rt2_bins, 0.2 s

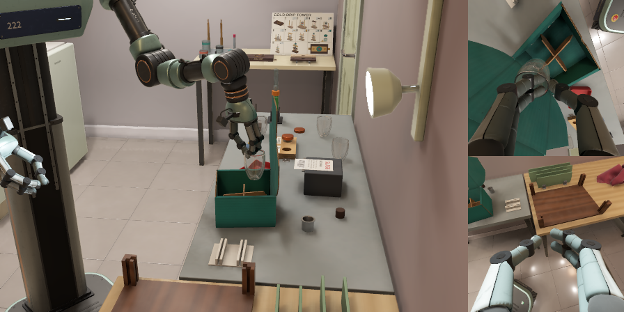R 499 -221 1042, 70 37 -62, 47 -88 0, 13, tips 0 -16 145, 12 15 146, -12 15 147. L 600 303 991, 9 16 -98, -99 -6 -10, 2, tips 0 11 145, 12 -8 146, -12 -8 146. Base. Camera 1504 -576 1521, -68 62 -40, 68 73 -1

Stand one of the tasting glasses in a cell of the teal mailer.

0 128 128 128 128 128 128 228 128 128 128 128 128 128 128 128 128 138 129 127 130 132 125 255 128 128 128 128 128 128 128 128 128 128 128 128
